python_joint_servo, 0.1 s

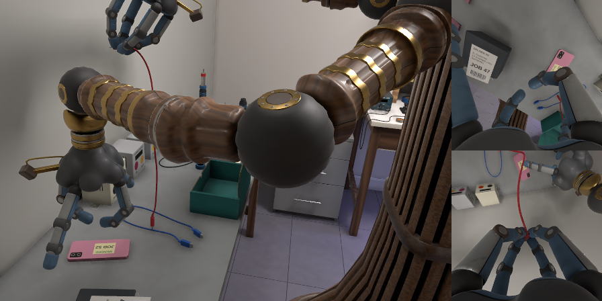R joints 13 94 -77 104 67 -88 50, 695 164 1297, 48 22 -85, 64 57 51, 8, tips 0 -13 178, 13 3 178, -2 15 178, -14 -5 178. L joints 62 75 -96 98 74 -86 -148, 675 391 975, 0 0 -100, 100 -9 0, 17, tips 0 18 163, 146 0 157, 0 -18 163, -146 0 157. Torso joints 441. Base. Camera 330 1024 1465, 13 -90 -42, -99 -16 5
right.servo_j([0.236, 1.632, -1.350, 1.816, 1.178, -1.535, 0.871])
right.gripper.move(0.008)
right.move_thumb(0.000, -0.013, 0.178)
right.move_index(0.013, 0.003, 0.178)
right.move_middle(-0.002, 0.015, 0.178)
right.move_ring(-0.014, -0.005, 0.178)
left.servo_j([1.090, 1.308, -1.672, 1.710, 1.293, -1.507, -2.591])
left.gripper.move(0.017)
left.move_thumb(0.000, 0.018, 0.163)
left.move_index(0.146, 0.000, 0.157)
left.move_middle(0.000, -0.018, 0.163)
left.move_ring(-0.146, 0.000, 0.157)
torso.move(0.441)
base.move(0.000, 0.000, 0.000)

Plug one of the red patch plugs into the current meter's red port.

right.servo_j([0.236, 1.651, -1.341, 1.800, 1.198, -1.534, 0.858])
right.gripper.move(0.000)
right.move_thumb(0.000, 0.008, 0.164)
right.move_index(-0.019, 0.000, 0.155)
right.move_middle(0.000, -0.015, 0.157)
right.move_ring(0.018, 0.000, 0.156)
left.servo_j([1.090, 1.307, -1.674, 1.709, 1.292, -1.506, -2.591])
left.move_index(0.145, 0.000, 0.158)
left.move_middle(0.000, -0.018, 0.162)
torso.move(0.442)
